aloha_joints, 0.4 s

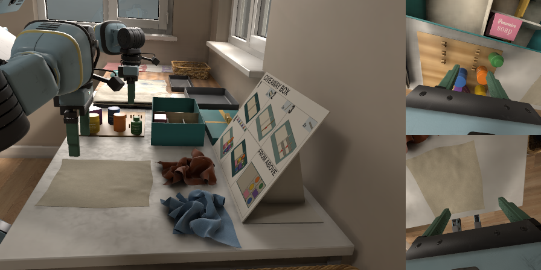R joints 139 43 -82 125 108 -98 84, 402 -158 150, 0 0 -100, 0 -100 0, 110. L joints 142 63 -96 110 99 -96 47, 487 334 116, 1 1 -100, -1 -100 -1, 62. Torso joints 265. Base. Camera 552 -887 444, 15 92 -35, 99 -14 7
[2.476, 1.107, -1.668, 1.928, 1.736, -1.674, 0.817, 0.56, 2.419, 0.749, -1.425, 2.187, 1.881, -1.714, 1.473, 1.00, 0.265, 0.000, 0.000, 0.000]

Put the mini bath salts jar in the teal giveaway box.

[2.459, 1.304, -1.649, 2.121, 1.724, -1.686, 0.825, 0.56, 2.419, 0.749, -1.425, 2.186, 1.881, -1.714, 1.473, 1.00, 0.265, 0.000, 0.000, 0.000]
